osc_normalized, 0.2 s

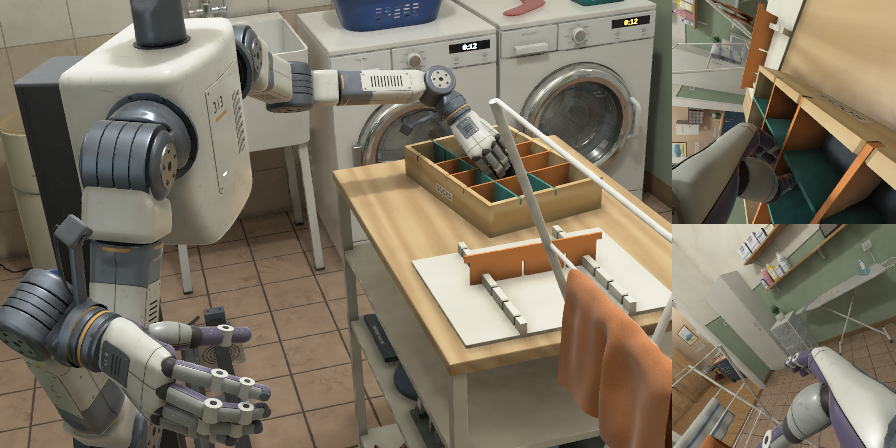R 291 -527 349, 89 36 -27, 38 -92 4, 96, tips 15 -12 123, 21 106 124, 4 106 125, -13 107 122, -28 104 102. L 495 617 47, 47 24 -85, -39 92 5, 2, tips 15 -38 125, 21 -56 125, 3 -54 125, -13 -51 122, -28 -51 109. Base. Camera 536 -1231 851, -19 88 -44, 98 17 -8

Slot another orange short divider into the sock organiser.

[0.000, 0.000, 0.000, 0.000, 0.000, 0.000, -1.00, 0.000, 0.000, 0.000, 0.000, 0.000, 0.000, 0.000, 0.000, 0.000, 0.000, 0.000, 0.000, 0.000, 0.000, 0.000, 0.000, 0.000, 0.000, 0.000, 0.000, 0.000, 0.73, 0.001, 0.037, 0.001, 0.000, -0.035, 0.000, 0.000, -0.037, 0.000, 0.000, -0.039, -0.003, 0.000, -0.048, 0.000, 0.000, 0.000, 0.000]
